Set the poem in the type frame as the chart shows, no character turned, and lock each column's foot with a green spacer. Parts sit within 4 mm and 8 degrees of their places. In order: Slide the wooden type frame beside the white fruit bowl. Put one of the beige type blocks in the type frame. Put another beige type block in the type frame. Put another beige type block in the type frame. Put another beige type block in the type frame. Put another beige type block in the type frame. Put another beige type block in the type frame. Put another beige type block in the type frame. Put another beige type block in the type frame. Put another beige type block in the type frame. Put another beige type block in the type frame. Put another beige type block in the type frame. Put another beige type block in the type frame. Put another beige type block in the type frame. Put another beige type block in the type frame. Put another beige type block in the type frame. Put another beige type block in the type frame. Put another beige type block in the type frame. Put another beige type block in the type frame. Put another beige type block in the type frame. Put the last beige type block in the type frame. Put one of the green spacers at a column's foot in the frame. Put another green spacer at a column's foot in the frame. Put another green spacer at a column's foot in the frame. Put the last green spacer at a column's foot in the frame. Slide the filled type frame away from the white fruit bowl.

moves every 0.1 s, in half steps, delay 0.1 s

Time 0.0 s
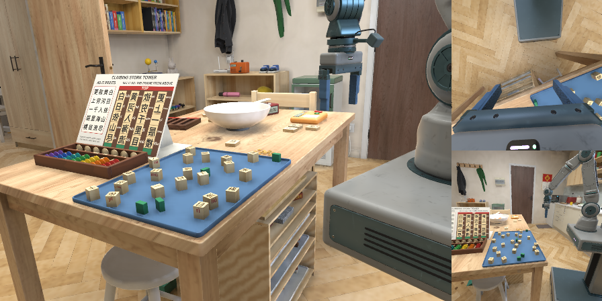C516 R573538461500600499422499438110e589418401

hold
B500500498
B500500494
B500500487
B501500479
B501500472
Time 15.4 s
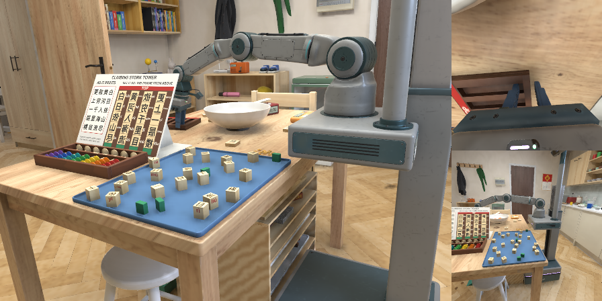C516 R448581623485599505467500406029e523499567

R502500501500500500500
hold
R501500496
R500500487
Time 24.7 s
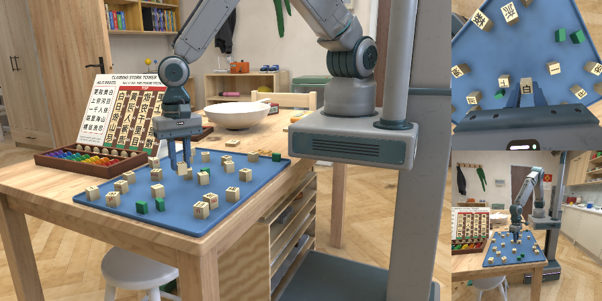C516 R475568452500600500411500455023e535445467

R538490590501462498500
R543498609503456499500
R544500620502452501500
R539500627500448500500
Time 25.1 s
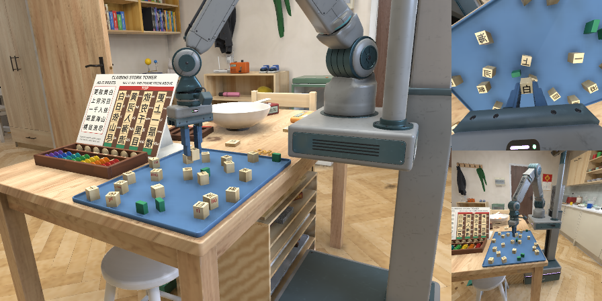C516 R481566468500600500424500435023e537439477

R533500631501448498500
R529500632501448498500
R523498632503448499500
R516500633502448501500
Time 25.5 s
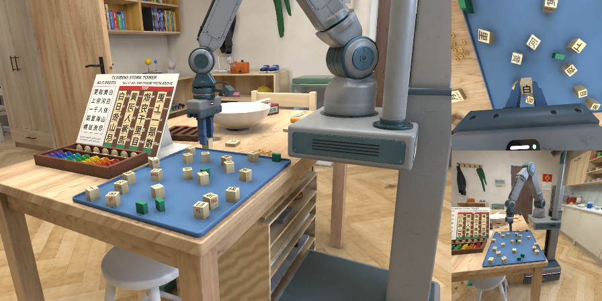C516 R488566495500600500453500412023e537434496

R507500634500448500500
R500500636501448498500
R491500635503448499500
R484500632502448501500
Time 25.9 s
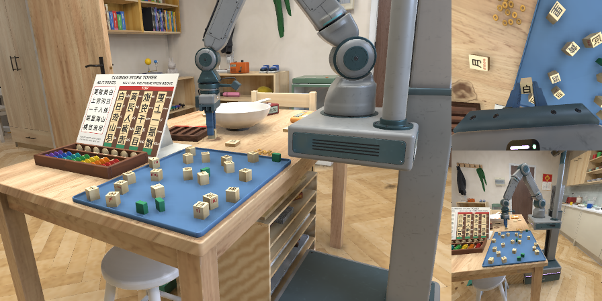C516 R490566523500600500489500401023e538434515

R476500632502448501500e499524580
R468500631502448501500e495532579
R460500628501446498500e492538580
R454500626501448498500
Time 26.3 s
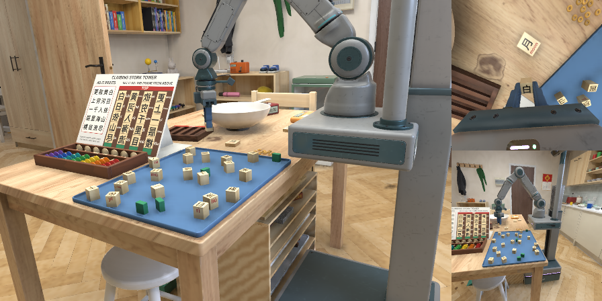C516 R485566550500600500527500404023e538439533

R447500623502448501500
R440500619502448501500
R434500617502448501500
R429502613502448501500
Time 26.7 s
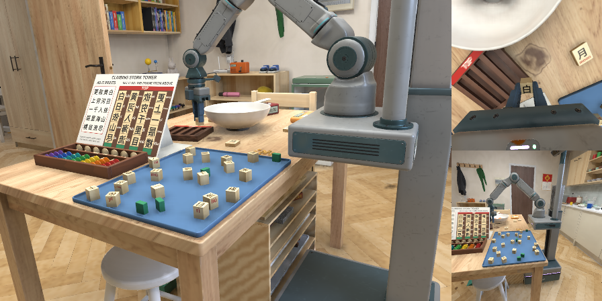C516 R474566576501600500561500421023e535450550

R424502609502448501500
R423504600500450500500
R428510587500456500500
R441514570501464503500
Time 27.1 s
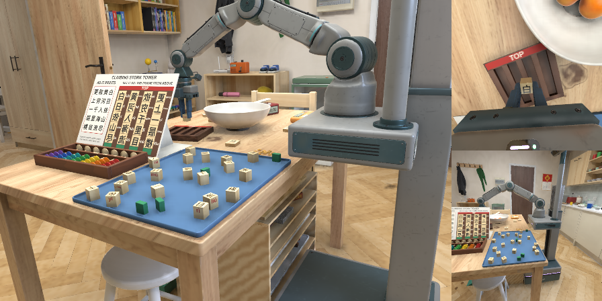C516 R458566599501600500586499448023e529471562

R453514549501474503500
R468510529502484501500
R485508512502492501500
hold
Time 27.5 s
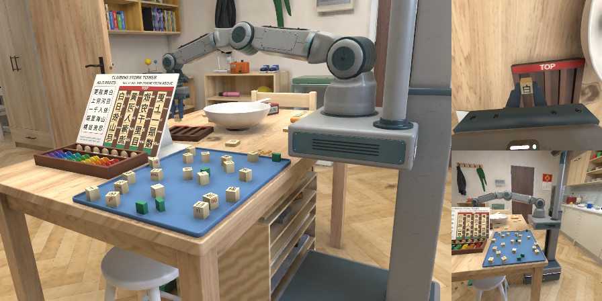C516 R448569610500600500594499467023e522494564

hold
hold
hold
R499500497
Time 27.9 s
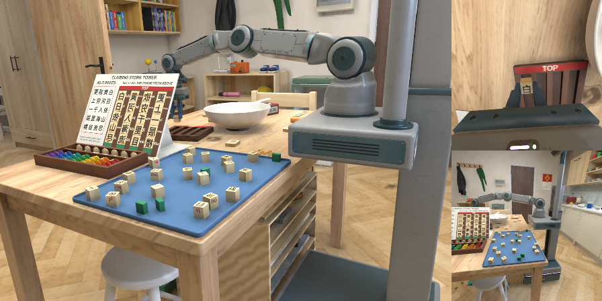C516 R448569610500600500595500468023e521495564

R497504497500502500500
R497512497
R501518498
R502522501
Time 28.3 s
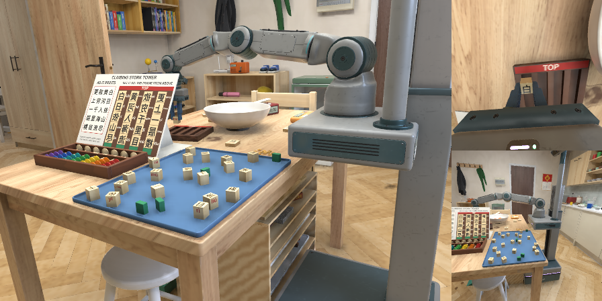C516 R447571610500600500594500467023e521495564

R501524503
R499524502
R499522502
R501516503
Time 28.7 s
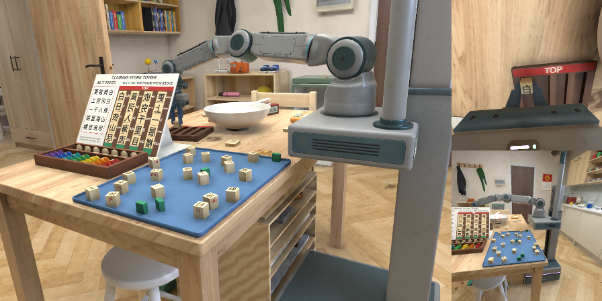C516 R448576610500600500594500467023e521498564

R501512503
R501506503
hold
hold
